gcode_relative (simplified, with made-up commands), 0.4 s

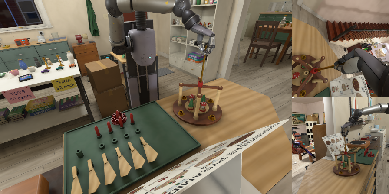R 496 167 309, 13 -1 -99, 61 79 7, 0, tips 12 35 104, 18 41 105, 4 48 106, -11 39 102. Base. Camera 1015 -211 485, -82 17 -54, 25 97 -7

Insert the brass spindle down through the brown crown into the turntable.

G91 G1 X-0.3 Y-0.9 Z-4.6
